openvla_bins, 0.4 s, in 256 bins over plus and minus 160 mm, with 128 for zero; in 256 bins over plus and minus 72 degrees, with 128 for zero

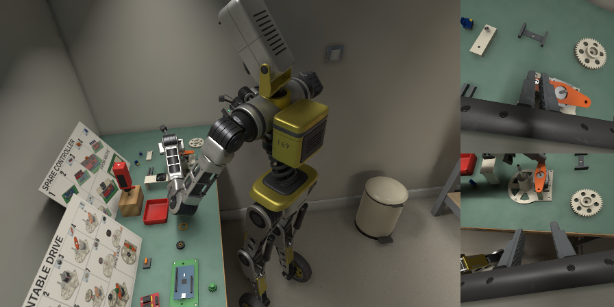R -52 -106 1385, -60 75 28, -34 -56 76, 42. L -272 -13 1402, -14 16 98, 97 -20 17, 8. Base. Camera 902, -6 -79 -61

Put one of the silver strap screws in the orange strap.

128 128 128 128 128 128 96 128 128 128 127 128 128 53 128 128 128
